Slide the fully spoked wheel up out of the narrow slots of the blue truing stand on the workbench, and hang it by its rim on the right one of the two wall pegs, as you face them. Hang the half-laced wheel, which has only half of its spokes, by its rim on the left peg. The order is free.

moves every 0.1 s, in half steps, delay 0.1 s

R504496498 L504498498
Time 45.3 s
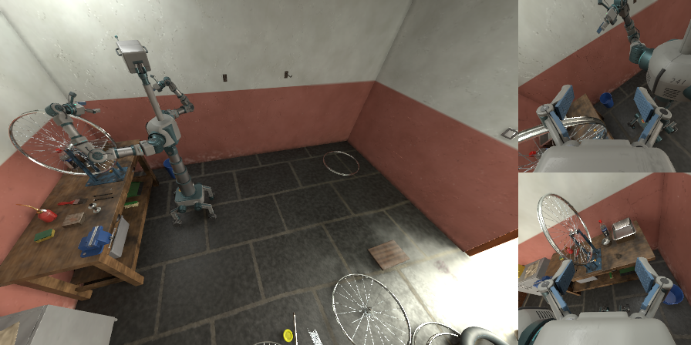C546 R236673681412535467480537591096e312727716 L214647544517532593590534472096e240697470

L500500500506502500500
L494506502516504497500
L488510505526506494500
L486512505534508494500
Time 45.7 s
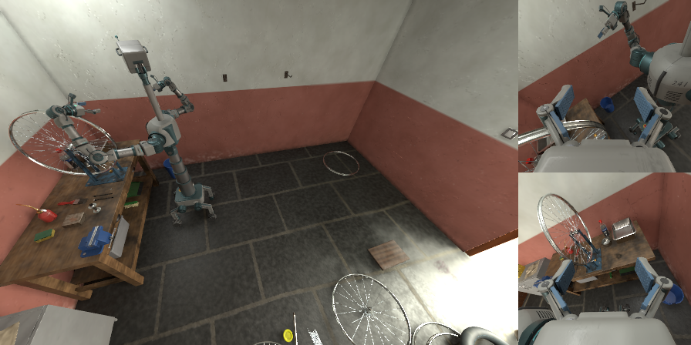C546 R237673681412535467480537591096e312727716 L213648545518527595590534473096e239700470

L484512503538508492500
L482512503540506491500
L482510501537502490500
L484508499537500490500
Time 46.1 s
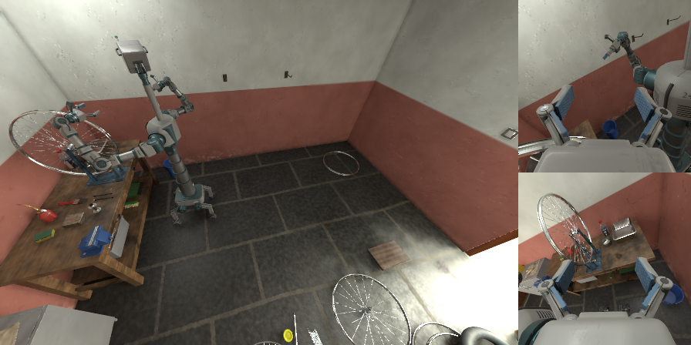C546 R236673681412535467480537591096e312727716 L208652546524497597591535478096e236716472

L484506497537500490500
L482506495537498488500
L480504495537494486500
L480504495535494486500
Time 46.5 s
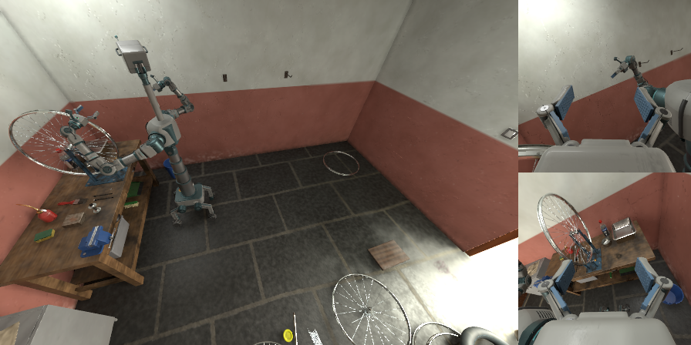C546 R236673681412535467480537591096e312727716 L204653546522472593594531487096e236731475

L480502495535492484500
L480500495535490482500
L480496497533490482500
L482494497531490482500
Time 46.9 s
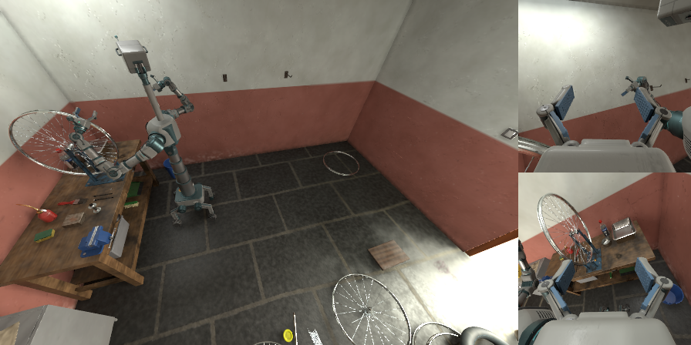C546 R236673681412535467480537591096e312727716 L199654546511446584598520500096e238745479

L482494497531488480500
L482492497531488478500
L484490499530490476500
L488488499528490476500
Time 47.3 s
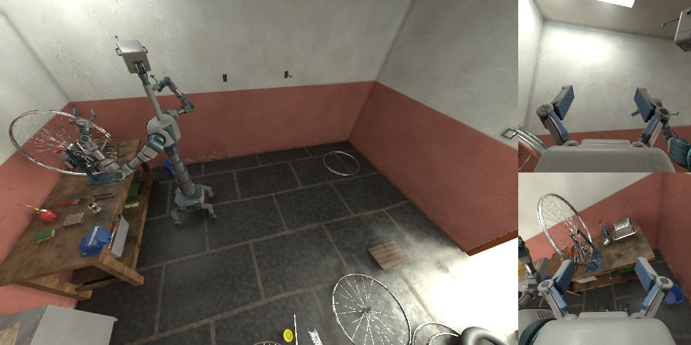C546 R236673681412535467480537591096e312727716 L193653545492427568599501512096e240755485

L490486499526488476500
L490484497526488474500
L494482496526490472500
L496482496526492472500
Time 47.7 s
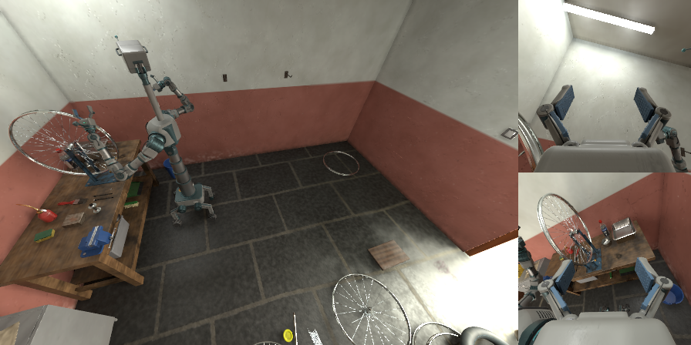C546 R236673681412535467480537591096e312727716 L190650546472418551596478518096e241759487

L498482496524494472500
L498484494524494470500
L499486492522494468500e489466485
L499490492520496467500
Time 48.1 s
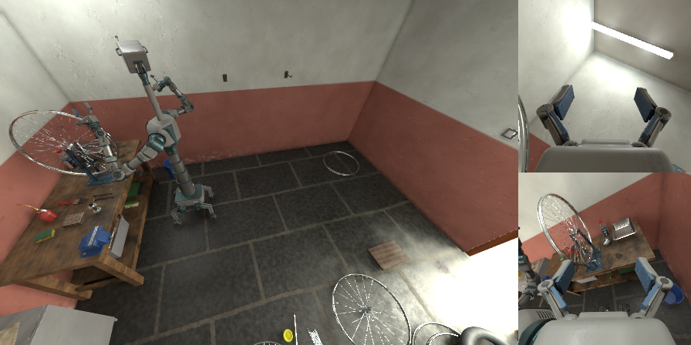C546 R236673681412535467480537591096e312727716 L189648545452419534588454516096e240754484

L498494494518498465500
L495498492516498465500
L491502493514500463500
L487506493509500461500
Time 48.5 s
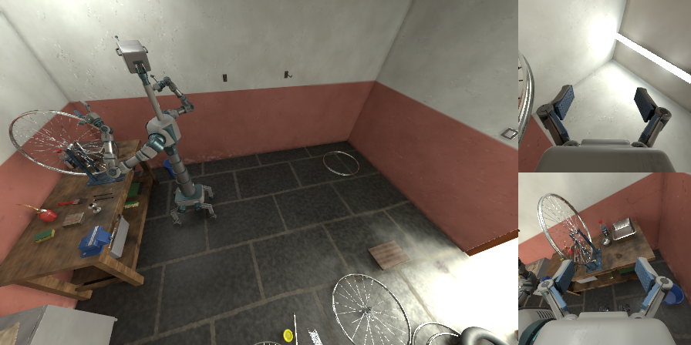C546 R236673681412535467480537591096e312727717 L187647544434429525575434511096e237746481

L485512491505502462500
L483516489503504462500
L481520489501506462500
L479522487497508462500
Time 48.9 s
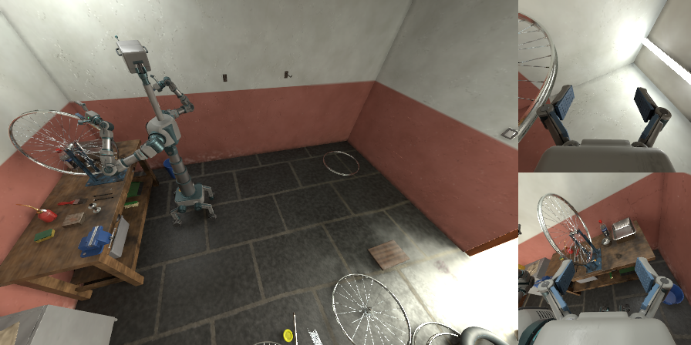C546 R236673681412535467480537591096e312727717 L183651543415453524550414506096e236736477

L477524483495512462500
L477524481496514464500
L480526477494518466500
L484526475494522468500
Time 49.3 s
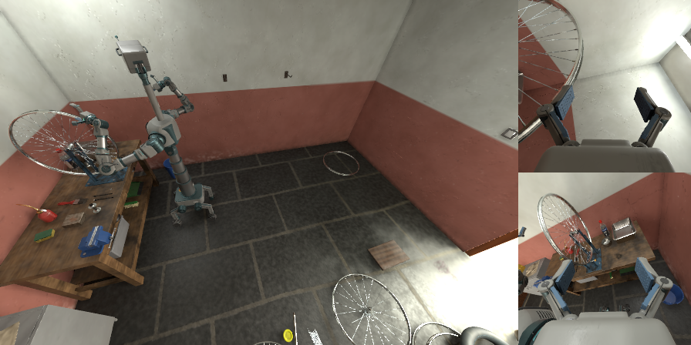C546 R236673681412535467480537591096e312727717 L178656541409475532528404506096e239728471

L488524471494526470500e528486468
L492520466496528474500e528488472
L499516462499532478500e532492470
L507510459503534482500e532502472
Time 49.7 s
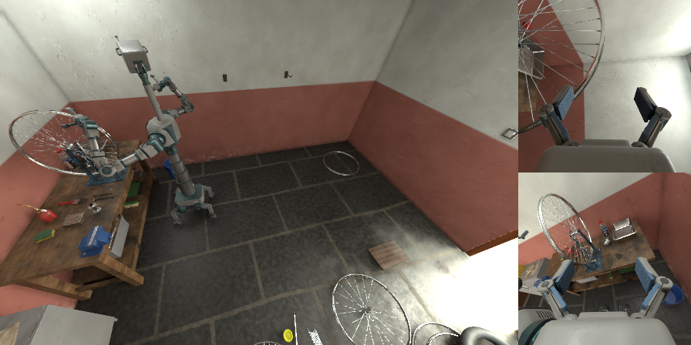C546 R236673681412535467480537591096e312726716 L174662534414498551506400507096e245725463

L515504457505536488500e523512482
L521500457508538493500
L523496460508534497500
L522492466508526499500
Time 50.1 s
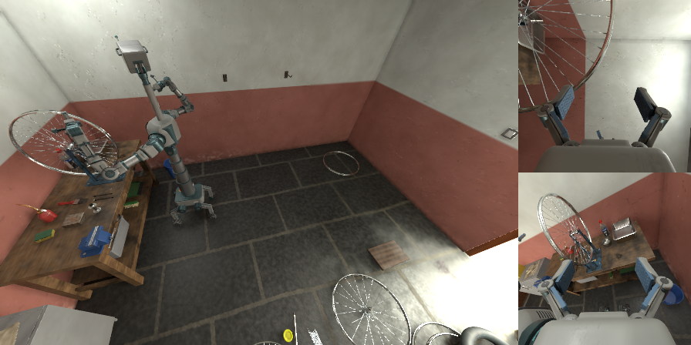C546 R236673681412535467480537591096e312727716 L176664526429503570500400503096e250727458

L517494479504516502500
L509496491502508502500
hold
hold
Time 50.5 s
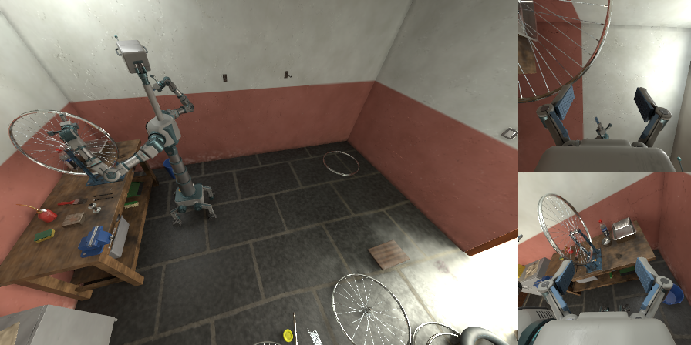C546 R236673681412535467480537591096e312727716 L179663521439500579500400500096e251730459

hold
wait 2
L506496498
hold
hold
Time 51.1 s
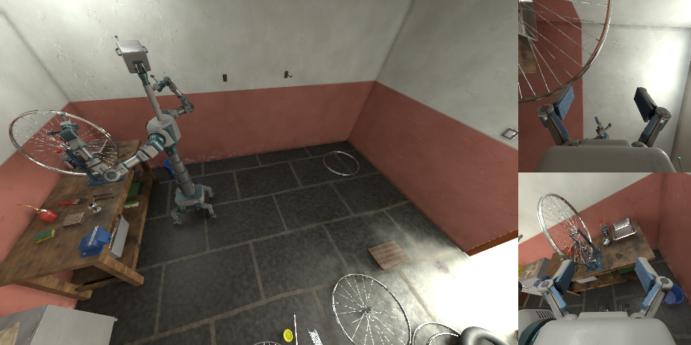C546 R236673681412535467480537591096e312727716 L179663521439500579500400500096e251730459

L504496498
B504499501
B514495502
B526489504
L488502501500500498500 B538484506
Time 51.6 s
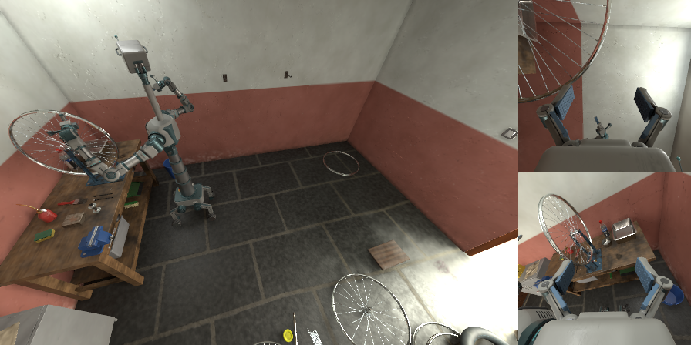C546 R235673680412534467480537591096e309727717 L179662521439499579501400500096e249729459

B547481508
B554479509
B556479509
B555480509
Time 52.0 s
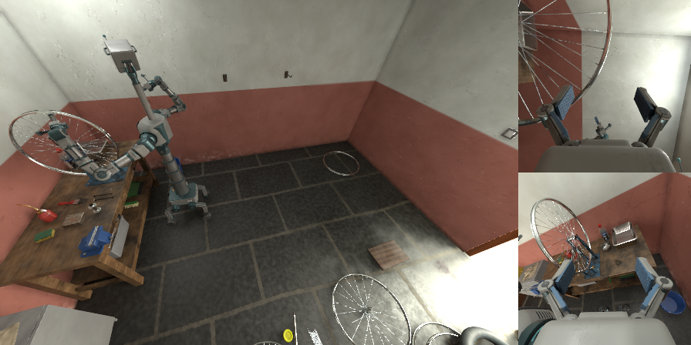C546 R215673681413535465478537590096e286727720 L161663521437500578500400499096e231729461

B550481509
B542484507
B531489505
B518494503
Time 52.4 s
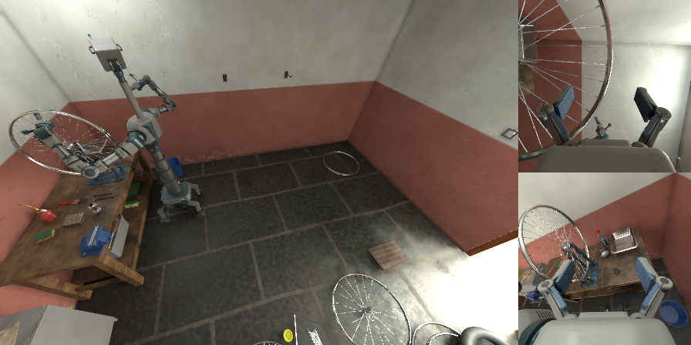C546 R186674684414535462476537590096e259727723 L137663522435500576500400500096e211729463

hold
hold
hold
hold
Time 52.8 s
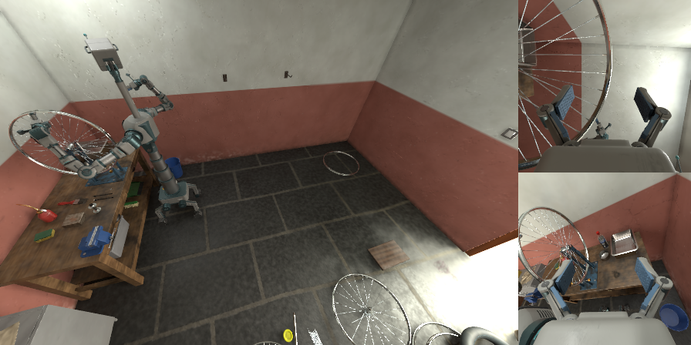C546 R180673684414535462475537590096e254726724 L132663521435500576500400500096e207730462

L494500502
hold
hold
hold
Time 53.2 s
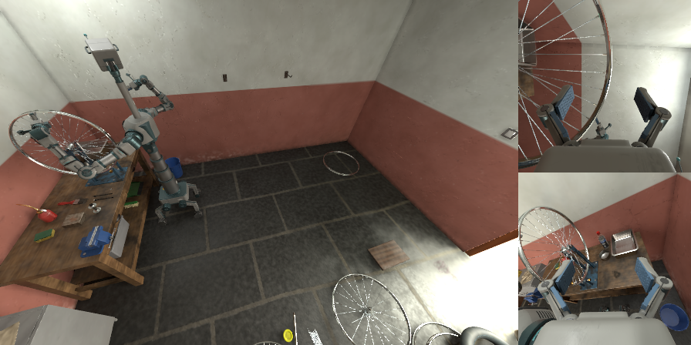C546 R180673683414535462475537590096e254727724 L131663521435500576500400500096e207729463

hold
hold
L489496509500500500486
L476492524500500500465
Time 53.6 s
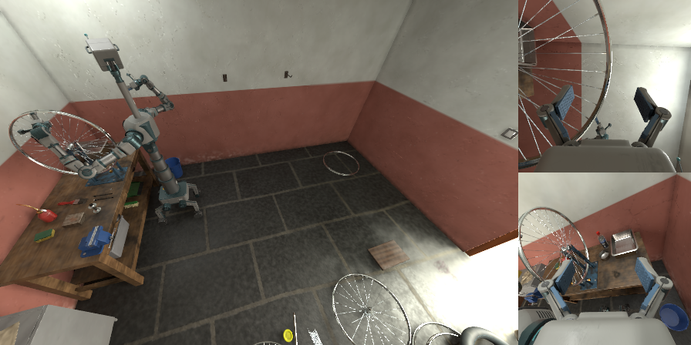C546 R180673684414535462475537589096e254727724 L132663522435500576500400500096e207729463

L464488534
L460488539500500500460
L460488539
L464490536500498500500
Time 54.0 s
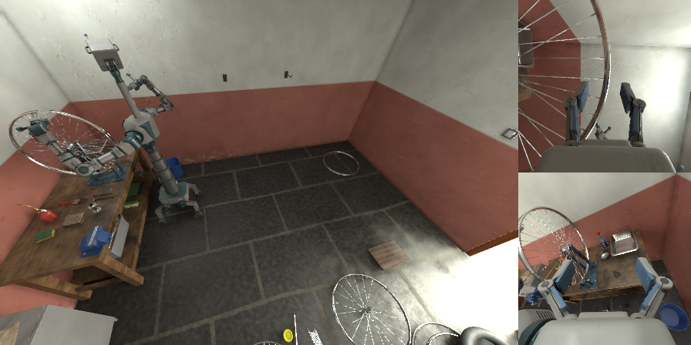C546 R180673684414535462475537590096e254727724 L124661528435500576500400500044e200726468

L470492532
L478494526500498500496
L479496521
L479496521
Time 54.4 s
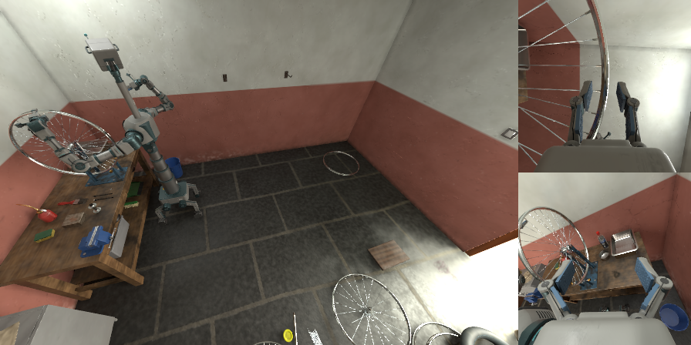C546 R180673684414535462475537590096e254727724 L117660536435501576499400500039e194723473

L482496525
L481496523500500500497
L481498523
L485498519
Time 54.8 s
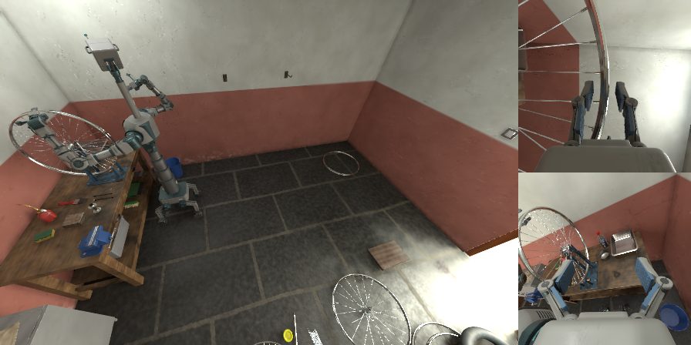C546 R180673684414535462475537590096e254727724 L112659542435501576499400500036e190722478

L493498511
hold
hold
L506496496500500502464
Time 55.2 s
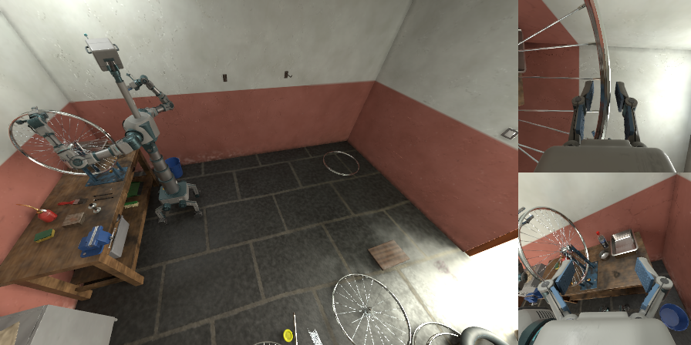C546 R180673684414535462475537590096e254727724 L109660545435501576499400500036e188721480

L504496498
hold
hold
hold
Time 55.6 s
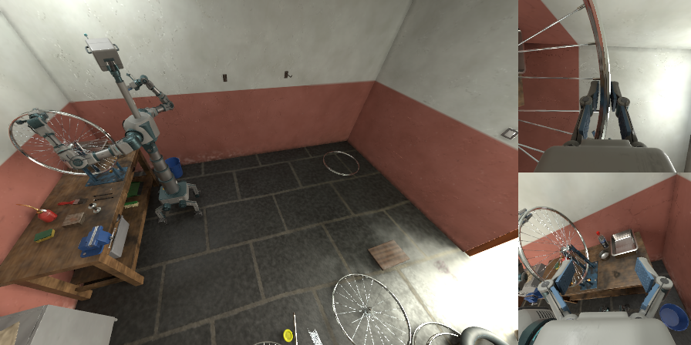C546 R180673684414535462475537590096e254727724 L109660545435500576500400500018e188722480

hold
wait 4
L506494498
hold
hold
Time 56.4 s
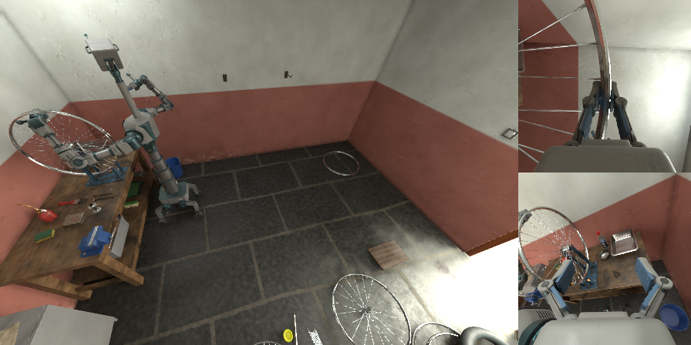C546 R180673684414535462475537590096e254727724 L109660545435500576499400499012e188722480

L506478498
L506462500
L510448499498498504500
L512442501
L512436501500500504500
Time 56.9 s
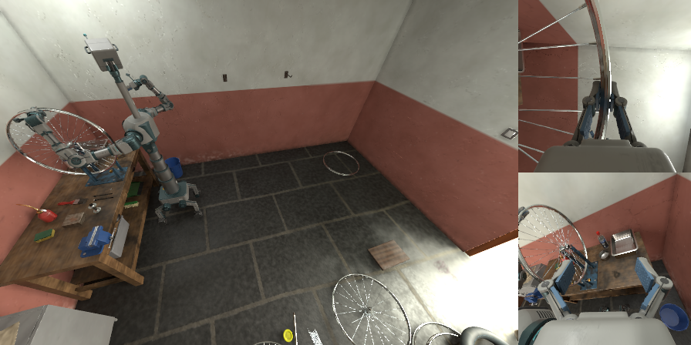C546 R179673684414535462475537590096e254727724 L109655545434501576499400500012e187718481

L512428501
L510422501
L510414501502498502500
L520418505e501442514
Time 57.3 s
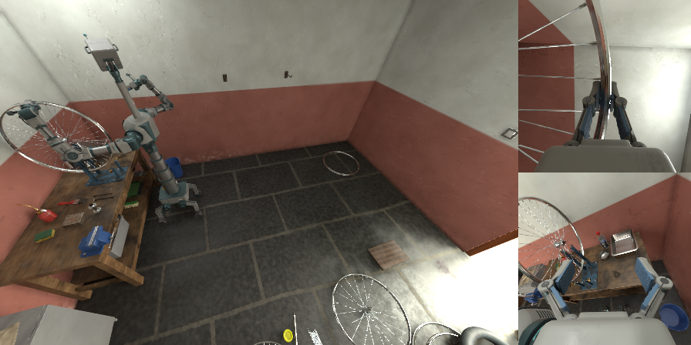C546 R179673684414535462475537590096e254727724 L109642545435501576499400501012e185707484

L531432508
L534450506
L532466504
L520480501
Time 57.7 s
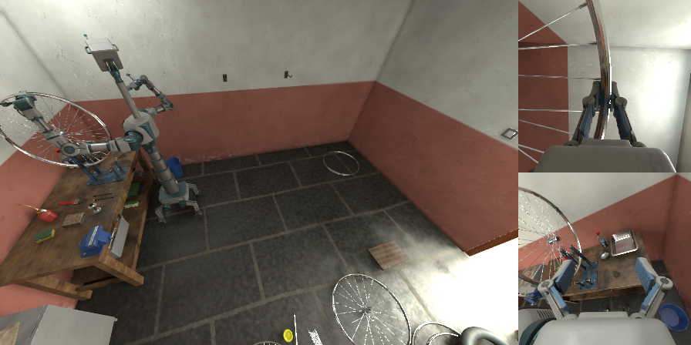C546 R180673684414535462475537590096e254727724 L114629547434499575500400499012e186697486

L510488499
hold
hold
hold
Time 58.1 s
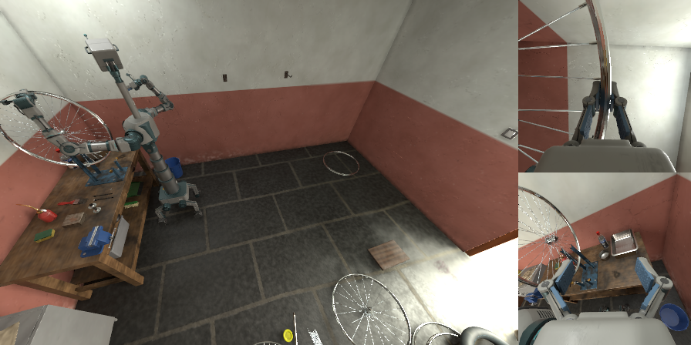C546 R180673684414535462475537590096e254727724 L115627547434499575500400499012e186696486

hold
L510490499
L512490499
hold
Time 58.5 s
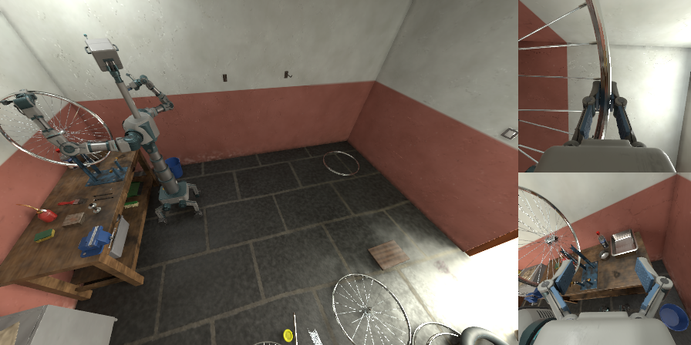C546 R180673684414535462475537590096e254727724 L115627547434500575500400500012e186696486

hold
hold
L506492500498500502500 B498500500
L508492499 B494500500
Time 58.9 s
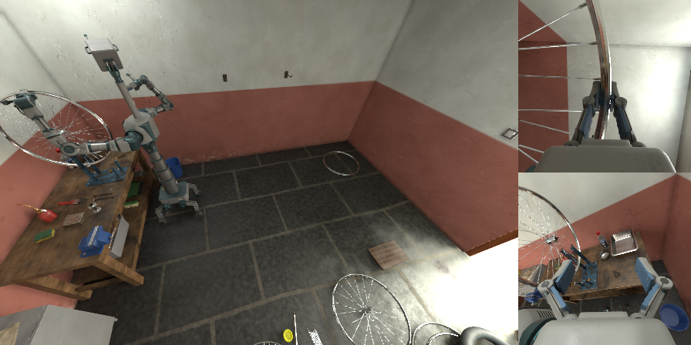C546 R180673684414535462475537590096e254727724 L116627547435499576500400500012e186696486

B489500500
B484499500
B479499500
B473500500
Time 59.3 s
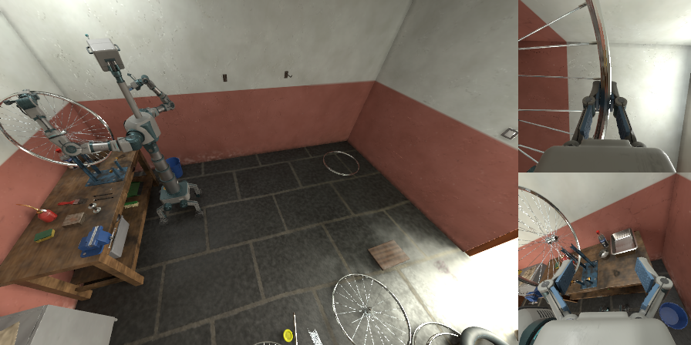C546 R182673684414535462475537590096e258727725 L118628548435499576501400500012e190696487

L510490501500500500500 B468500500
B464500500
B460500500
B456500500
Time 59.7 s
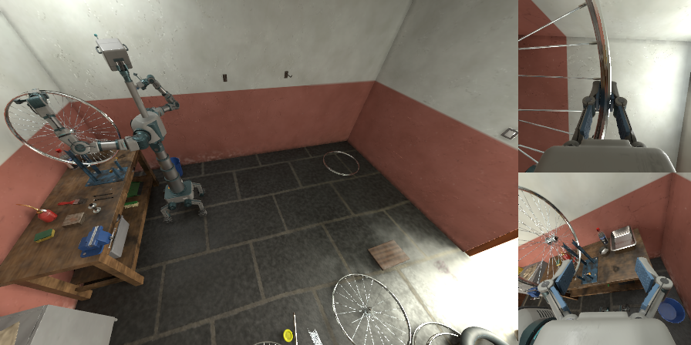C546 R196673689414535462475537590096e271727729 L133627552434499576500400499012e203696490

B451499500
B448499500
B444499500
B441500499
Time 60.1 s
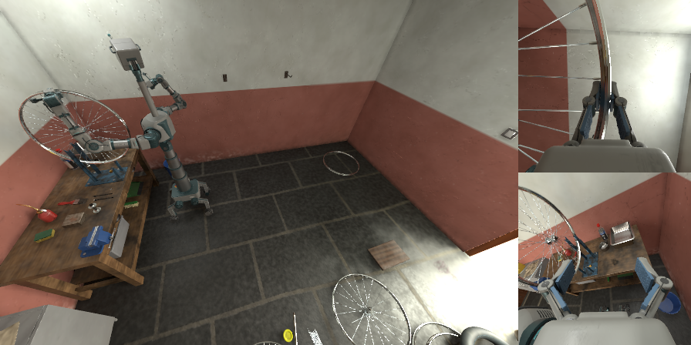C546 R216673694414535462475537590096e291727735 L153627557434500576500400500012e223696496

B438500499
B435500500
B433499500
B430499500
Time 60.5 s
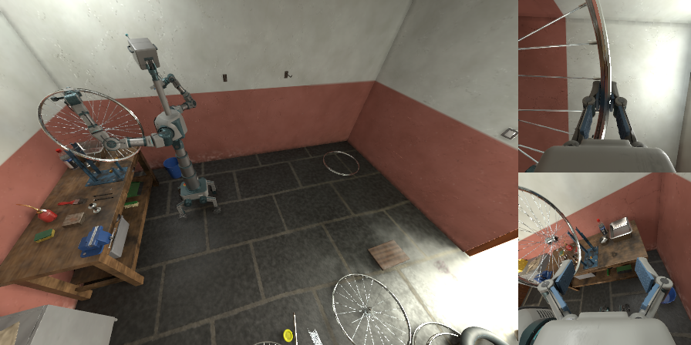C546 R242673702414535462475537590096e316727742 L179627565435499576500400499012e249696504

B429499500
B428499500
B426499500
B425500500
